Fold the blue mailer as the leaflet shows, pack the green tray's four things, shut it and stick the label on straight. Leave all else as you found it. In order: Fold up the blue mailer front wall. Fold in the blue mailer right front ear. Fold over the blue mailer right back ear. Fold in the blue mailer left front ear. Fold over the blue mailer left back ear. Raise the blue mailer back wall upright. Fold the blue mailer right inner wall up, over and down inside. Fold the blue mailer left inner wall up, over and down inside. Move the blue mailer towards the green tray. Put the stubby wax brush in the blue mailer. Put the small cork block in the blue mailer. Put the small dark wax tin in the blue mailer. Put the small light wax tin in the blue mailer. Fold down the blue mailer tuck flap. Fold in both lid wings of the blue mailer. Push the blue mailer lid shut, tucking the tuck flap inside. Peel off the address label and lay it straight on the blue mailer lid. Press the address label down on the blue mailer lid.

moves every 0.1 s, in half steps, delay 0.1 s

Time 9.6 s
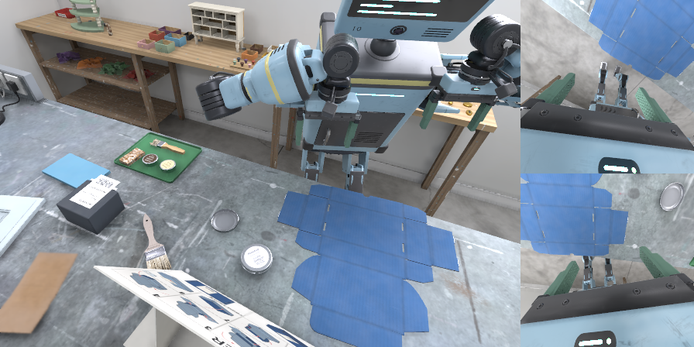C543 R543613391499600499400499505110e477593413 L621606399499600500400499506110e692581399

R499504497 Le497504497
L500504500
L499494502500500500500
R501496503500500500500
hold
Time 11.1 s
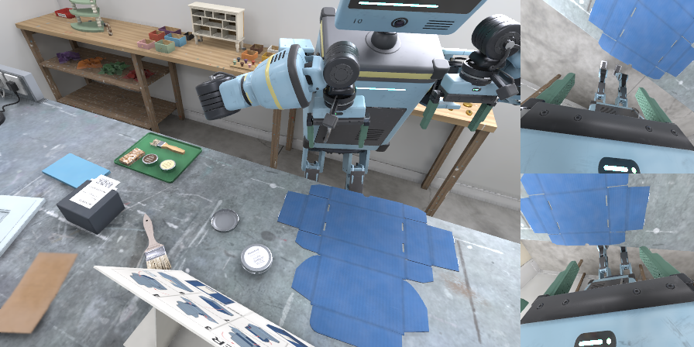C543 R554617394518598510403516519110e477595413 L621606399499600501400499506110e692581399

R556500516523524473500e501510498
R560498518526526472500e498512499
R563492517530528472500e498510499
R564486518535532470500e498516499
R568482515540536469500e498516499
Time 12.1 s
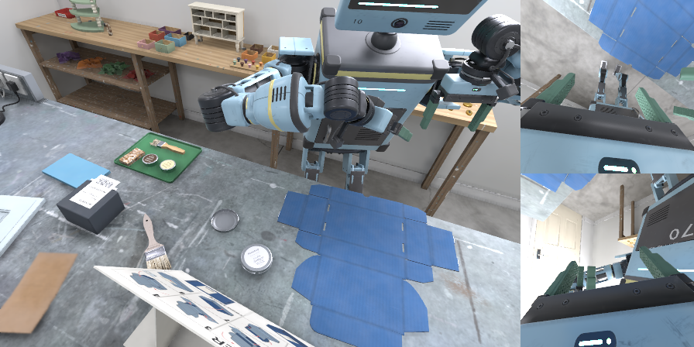C543 R589607400580550534453515587110e478603412 L621606399499600501400499506110e692582399

R549452467569544472500e500520500
R542454455574546471500e499522502
R534456443578544473500e499522502
R525466428582544473500e500522500
R517472418583544471500e500522500
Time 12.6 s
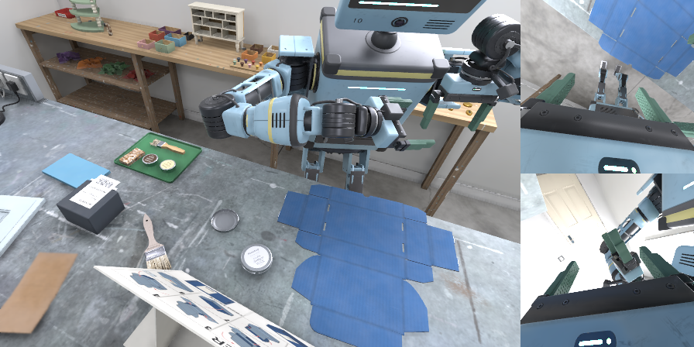C543 R599595387598508517488456589110e478608412 L621606399499600501400499506110e692581399

R507478409583544471500
R499484399585544470500
R493494392586544468500
R483508390584544469500
R475524388584544469500
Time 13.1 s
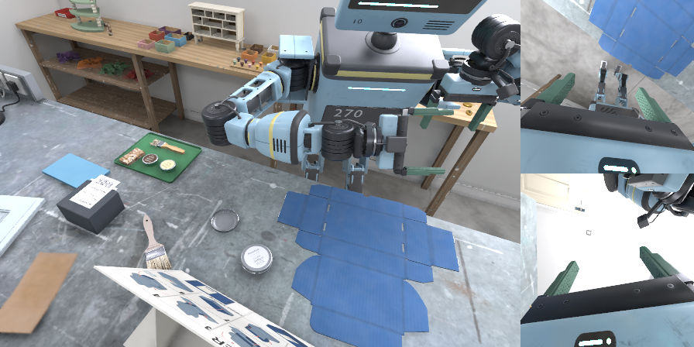C543 R599592363596485477496409541110e478612411 L621606399499600500400499506110e692581399

R466542393581544470500
R461560400581546470500
R455576410580546472500
R451590424577546475500
R447600437574546476500
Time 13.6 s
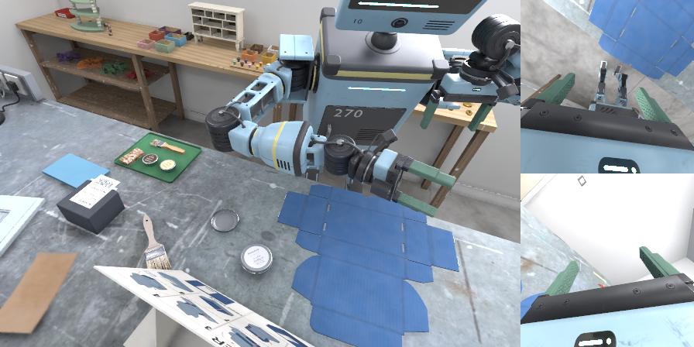C543 R589607336574498433472408472110e481616410 L621606399499600500400499506110e692581399

R444608453573548478500e509512495
R444612469570548481500e509506495
R444610484564548484500e509508495
R447608496563548486500e511508494
R456594505561546485500e516502489
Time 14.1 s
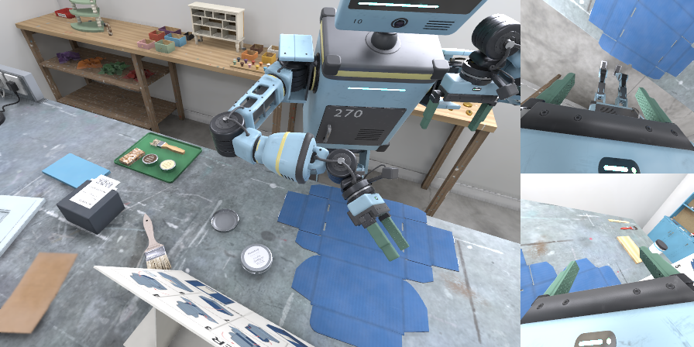C543 R575636326542538418438446443110e483620409 L621606399499600501400499506110e692581399

R469570510556548481500e523490484
R481548513554548482500e529482478
R490528517549546482500e532476477
R496516520544544484500e531474479
R498512523538542488500e530474481
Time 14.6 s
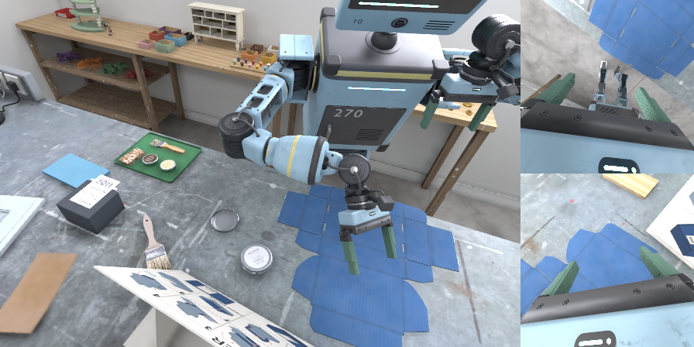C543 R568652330517574435408488462110e491616404 L621606399499600500400499506110e692581399

R501508527535538491500e530474482
R500506529532534492500e526476485
R500502529528530495500e524478486
R500498529525528498500e523482488
R502498525520524500500e519484491
